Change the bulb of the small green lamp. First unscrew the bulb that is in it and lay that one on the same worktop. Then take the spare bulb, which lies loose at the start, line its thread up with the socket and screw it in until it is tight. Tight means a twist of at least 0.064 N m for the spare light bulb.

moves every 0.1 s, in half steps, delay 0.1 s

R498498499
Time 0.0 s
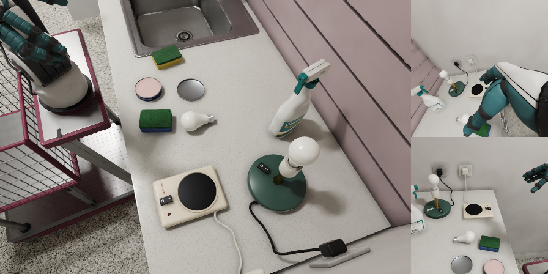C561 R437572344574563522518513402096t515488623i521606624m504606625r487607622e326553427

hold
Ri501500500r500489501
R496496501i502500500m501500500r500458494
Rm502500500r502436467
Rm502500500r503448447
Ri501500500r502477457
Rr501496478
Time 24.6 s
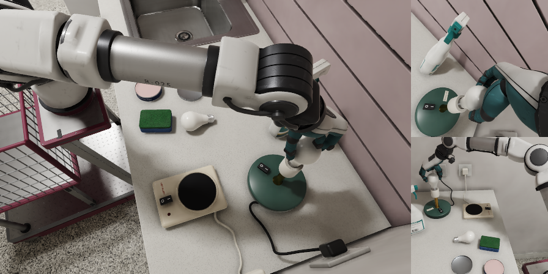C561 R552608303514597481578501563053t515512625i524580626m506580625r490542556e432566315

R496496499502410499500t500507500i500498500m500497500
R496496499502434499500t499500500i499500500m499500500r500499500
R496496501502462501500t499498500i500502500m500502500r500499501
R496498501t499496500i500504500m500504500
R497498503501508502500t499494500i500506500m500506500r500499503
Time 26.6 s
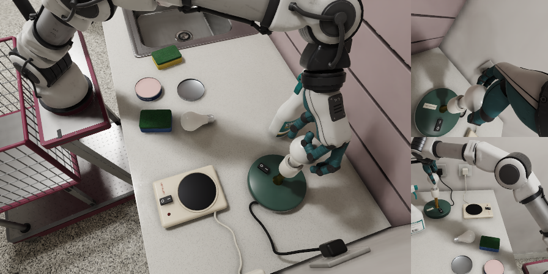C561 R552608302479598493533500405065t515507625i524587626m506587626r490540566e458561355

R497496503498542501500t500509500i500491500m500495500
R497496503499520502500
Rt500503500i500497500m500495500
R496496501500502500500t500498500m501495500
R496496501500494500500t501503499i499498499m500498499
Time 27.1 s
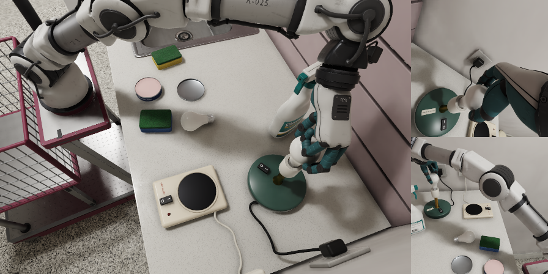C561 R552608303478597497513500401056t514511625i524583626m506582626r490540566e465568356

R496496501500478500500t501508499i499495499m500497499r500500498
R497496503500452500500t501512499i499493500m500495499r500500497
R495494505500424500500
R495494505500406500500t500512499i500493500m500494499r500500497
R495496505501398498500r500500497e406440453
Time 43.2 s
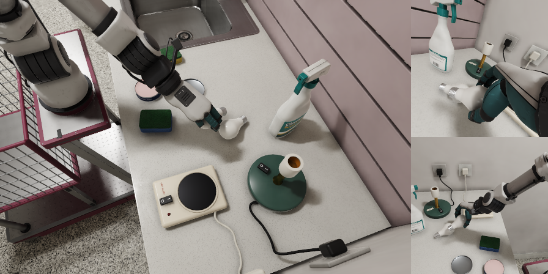C561 R506636338527596510576485437052t515512624i524579625m506579625r490542556e400527365

R542452472474460503500
R544452471474460503500
R544454473474458503500
R546454471472458504500
R545452469472460504500
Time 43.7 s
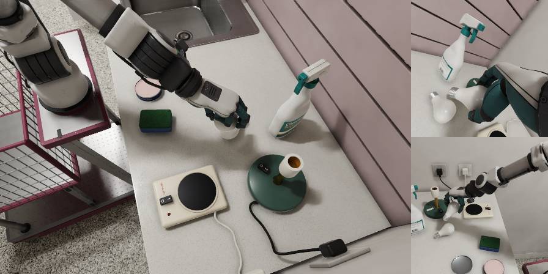C561 R518624330522597494594477476052t515512624i524579625m506579625r490542556e403529361

R545452469472460504500
R547454466472460504500
R547456468472460504500
R547456468472460504500
R547456466470460504500
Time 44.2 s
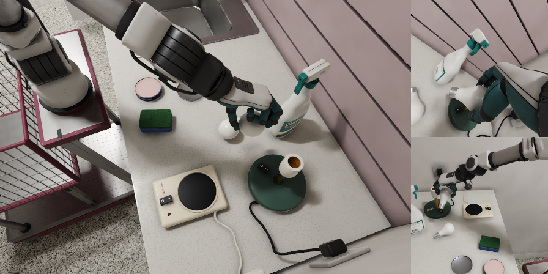C561 R531613320523595477597481518052t515512624i524579625m506579625r490542556e409533353

R549460466471460506500
R549462468471460506500
R547466468472462506500
R547468468471462506500
R549472468471462508500
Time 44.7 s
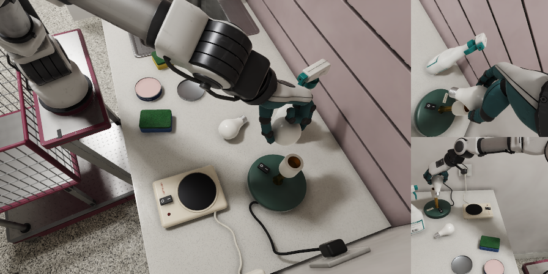C561 R545604310528588461584497554052t515512624i524579625m506579625r490542556e420540342

R549474468471462508500
R543480469473466507500
R535482476477472506500
R524488483483480505500
R514492490490490503500
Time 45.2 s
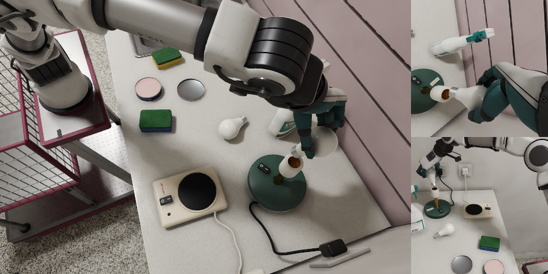C561 R557599302535580452565517574052t515512624i524579625m506579625r490542556e433550336

R505494496496496501500
R498494501498498501500
R496496501
hold
hold
hold
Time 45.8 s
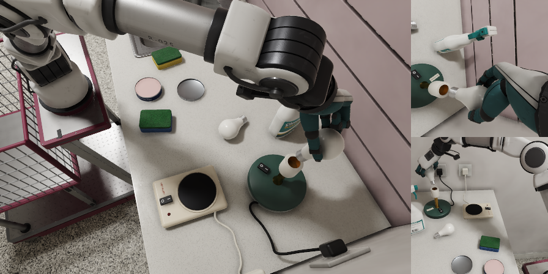C561 R558599302535580451563519576052t515512624i524579625m506579625r490542556e434551335

hold
R496494501
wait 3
R493506504499500502500
R489518507497500503500
R491520507
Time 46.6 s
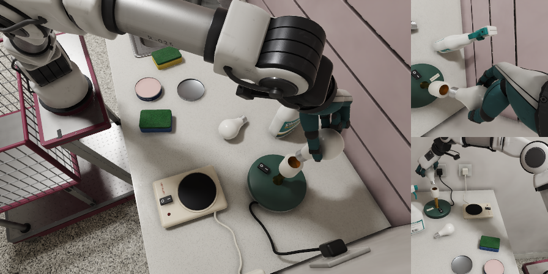C561 R557601302534580450562520575052t515512624i524579625m506579625r490542556e434551336

R495516504
R498512501
R500508500
R502504499
R504500501
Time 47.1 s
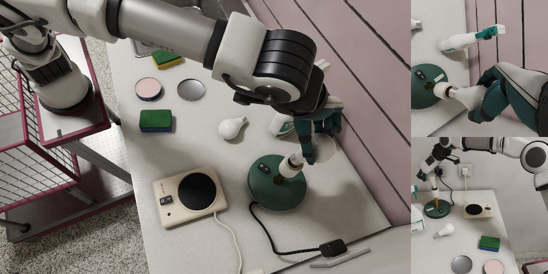C561 R557605302534579450562521575052t515512624i524579625m506579625r490542556e434551335

R501502502499500498500
R492504502498500492500
R485504504497500482500
R476502504496500476500
R472502506494498472500
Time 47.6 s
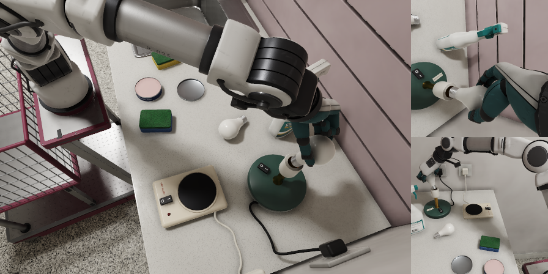C561 R557607302541575448564517575052t515512624i524579625m506579625r490542556e428548334

R472504506494498472500
R478506504496500478500
R487506504498500486500
R493502504498500494500
R497498503499500498500
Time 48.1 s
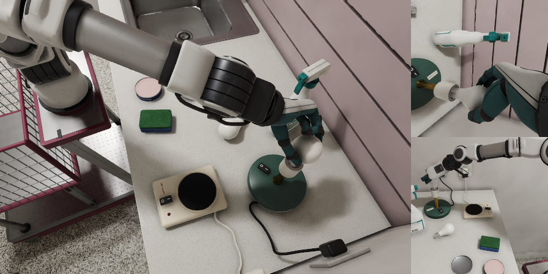C561 R552608303554565446566507575052t516511624i524578625m506578625r490542556e418546330

hold
hold
R499498502500510500500
R499500504500520500500
R499498504500524500500
